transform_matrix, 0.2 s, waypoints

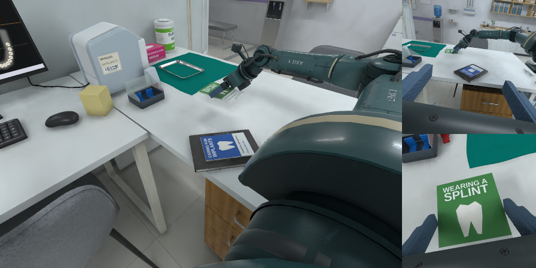R 483 -613 879, 71 6 -70, 9 -100 1, 104. L 342 63 1054, 5 -100 -7, -99 -4 -11, 110. Camera 87 -63 1216, 52 -57 -64, -74 -67 0
right matrix: 0.697 0.088 0.712 0.483 0.067 -0.996 0.057 -0.613 0.714 0.008 -0.700 0.879; gripper: 0.104
left matrix: -0.108 -0.993 0.047 0.342 -0.074 -0.039 -0.996 0.063 0.991 -0.111 -0.070 1.054; gripper: 0.110

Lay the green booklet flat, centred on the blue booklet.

right matrix: 0.679 0.259 0.687 0.457 0.183 -0.966 0.184 -0.574 0.711 0.001 -0.703 0.882; gripper: 0.094
left matrix: -0.108 -0.993 0.047 0.341 -0.075 -0.039 -0.996 0.063 0.991 -0.112 -0.070 1.054
